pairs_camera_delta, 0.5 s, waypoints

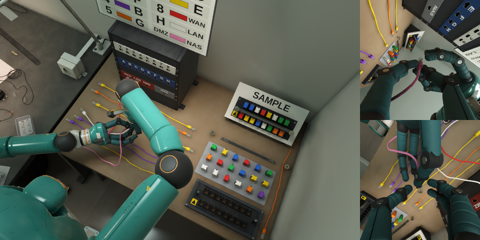R -163 15 1093, -3 43 90, -33 -86 40, 30, tips 0 -24 146, 12 23 147, -12 23 147. L -180 30 1095, 97 -21 16, -8 -81 -57, 12, tips 0 7 145, 12 -11 144, -12 -33 147. Base. Camera 1171, 3 -43 -90

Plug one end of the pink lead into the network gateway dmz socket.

R: position x=+9 y=-11 z=-32 rotation rx=+1.1 ry=+0.2 rz=-2.2 grip=+1 thumb thumb_x=+0 thumb_y=-1 thumb_z=+0 index index_x=+0 index_y=+1 index_z=+0 middle middle_x=+0 middle_y=+1 middle_z=+0 | L: position x=+0 y=+0 z=+0 grip=-12 thumb thumb_x=+0 thumb_y=-16 thumb_z=-8 index index_x=+0 index_y=+21 index_z=-11 middle middle_x=+0 middle_y=+0 middle_z=+0 | base forward=+0 left=+0 turn_left=+0.0
